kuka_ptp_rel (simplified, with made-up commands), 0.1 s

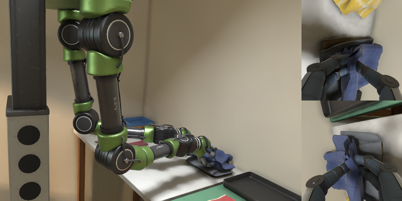R joints -20 2 87 -74 -13 -103, 658 -58 872, 70 12 -70, -70 -6 -71, 2, tips 0 -8 144, 12 11 146, -12 11 146. L joints -26 2 86 -83 -32 -93, 644 65 871, 71 5 -70, 70 10 71, 2, tips 0 10 144, 12 -9 145, -12 -9 146. Torso joints 655. Base. Camera -145 -981 1376, 44 88 -20, 90 -44 6

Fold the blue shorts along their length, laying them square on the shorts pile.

R: GRIP(0.0)
L: PTP_REL {A1 -0.15, A2 -0.07, A3 0.09, A4 0.01, A5 -0.15, A6 0.00}
L: GRIP(0.0)
